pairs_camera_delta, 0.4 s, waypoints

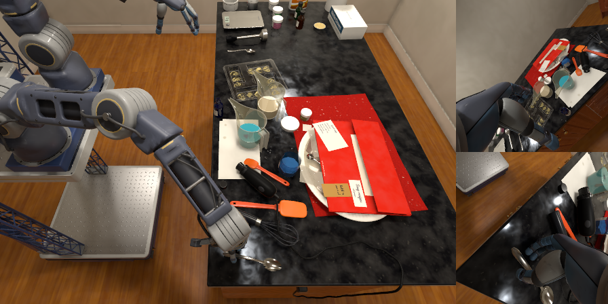R 20 282 698, 6 90 43, 19 -43 88, 28, tips 13 19 104, 20 60 105, 5 60 106, -9 34 56. L -139 -331 679, 0 55 84, -100 0 0, 81, tips 13 10 103, 18 -89 104, 3 -89 105, -11 -90 102. Camera 760, 0 -55 -84

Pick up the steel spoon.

R: position x=+3 y=+5 z=+1 rotation rx=+0.0 ry=+0.6 rz=+0.2 grip=-13 thumb thumb_x=+0 thumb_y=+7 thumb_z=+0 index index_x=+0 index_y=-7 index_z=+1 middle middle_x=+0 middle_y=-9 middle_z=+0 ring ring_x=+0 ring_y=+0 ring_z=+0 | L: position x=+0 y=+0 z=+0
